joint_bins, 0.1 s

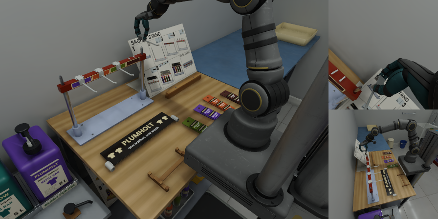R joints 16 21 10 85 4 32 -11, 614 -47 320, 11 0 -99, 99 0 11, 23, tips 13 19 105, 17 55 106, 3 55 106. Torso joints 587. Base. Camera -43 551 628, 50 -59 -63, -74 -67 4

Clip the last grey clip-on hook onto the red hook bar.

117 123 124 141 118 120 143 26 128 128 128 128 128 128 128 128 128 128 128 128 128
